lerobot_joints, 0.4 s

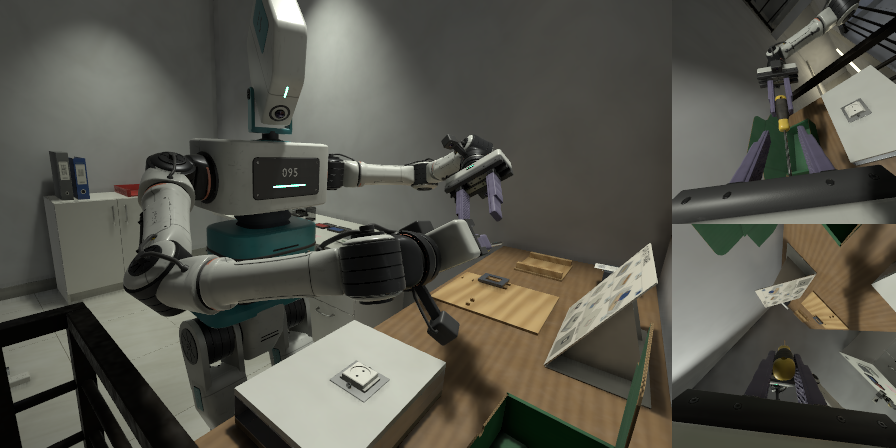R joints 66 24 -46 62 -50 69 74, 596 1 1148, 1 99 -11, -81 -6 -58, 33. L joints 88 55 -72 98 -65 50 -68, 570 101 1176, 39 -78 -48, -81 -5 -58, 50. Torso joints 390. Base. Camera 784 -521 1296, -66 72 -23, 73 68 4
{"right_j1.pos": 65.5, "right_j2.pos": 24.2, "right_j3.pos": -45.7, "right_j4.pos": 61.6, "right_j5.pos": -50.4, "right_j6.pos": 69.1, "right_j7.pos": 73.8, "right_grip.pos": 25, "left_j1.pos": 88.0, "left_j2.pos": 54.8, "left_j3.pos": -71.6, "left_j4.pos": 97.7, "left_j5.pos": -65.2, "left_j6.pos": 49.7, "left_j7.pos": -67.6, "left_grip.pos": 39, "t1.pos": 389.5, "forward.pos": 0.0, "left.pos": 0.0, "turn_left.pos": 0.0}

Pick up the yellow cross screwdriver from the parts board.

{"right_j1.pos": 65.5, "right_j2.pos": 24.3, "right_j3.pos": -45.6, "right_j4.pos": 61.7, "right_j5.pos": -50.4, "right_j6.pos": 69.0, "right_j7.pos": 73.8, "right_grip.pos": 18, "left_j1.pos": 88.2, "left_j2.pos": 56.5, "left_j3.pos": -70.5, "left_j4.pos": 98.1, "left_j5.pos": -63.6, "left_j6.pos": 51.5, "left_j7.pos": -68.6, "left_grip.pos": 39, "t1.pos": 389.5, "forward.pos": 0.0, "left.pos": -0.1, "turn_left.pos": 0.0}
